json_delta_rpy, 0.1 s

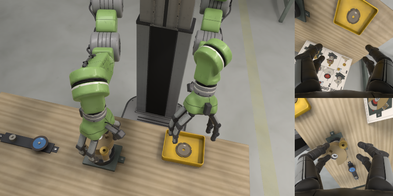R 624 -50 189, 5 1 -100, 94 -33 4, 70, tips 18 -43 146, 18 43 147, -18 43 147, -18 -46 146. L 522 208 195, 38 1 -93, -41 90 -15, 109, tips 19 62 147, 18 -62 147, -18 -62 147, -18 62 147. Base. Camera 941 148 859, -61 -13 -78, -25 97 3

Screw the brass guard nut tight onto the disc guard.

{"right": {"position": {"x": -7.5, "y": -15.3, "z": 2.7}, "rotation": {"roll": 0.7, "pitch": -4.6, "yaw": 0.7}}, "left": {"grip": 0.87}}
